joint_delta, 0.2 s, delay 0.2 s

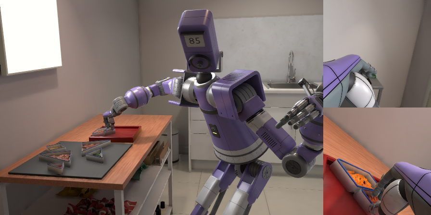R joints 130 111 -117 110 26 -82 81, 271 -669 64, -21 -31 -93, 30 -92 24, 16, tips 15 32 124, 21 63 125, 4 63 126, -13 63 121. L joints 9 36 104 125 91 -89 33, 235 517 323, 78 -32 -54, -57 -71 -41, 96, tips 15 12 123, 21 -106 124, 4 -106 125, -13 -107 122. Torso joints 389. Base. Camera 991 1087 550, -52 -83 -20, -85 53 -3

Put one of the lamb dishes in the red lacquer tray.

R503477542562496493481499t500500500i501499500m500500500r500499500 L500499499500500500500500 B500500500
